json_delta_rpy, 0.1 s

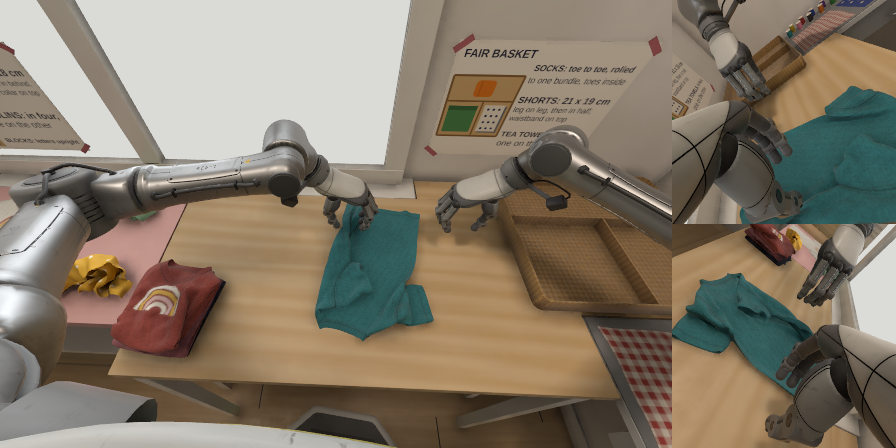R 580 -209 962, 0 -7 -100, 1 100 -7, 42, tips 14 22 134, 25 80 135, 6 80 135, -11 81 131. L 545 43 968, 1 -5 -100, -17 98 -5, 41, tips 14 -22 134, 25 -80 135, 7 -79 135, -11 -80 132. Base. Head 9 52. Camera 131 10 1494, 61 9 -79, 15 -99 0

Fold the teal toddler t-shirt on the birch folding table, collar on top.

{"right": {"position": {"x": -0.9, "y": 0.2, "z": -0.5}}, "left": {"position": {"x": 0.6, "y": -0.1, "z": -0.4}}}
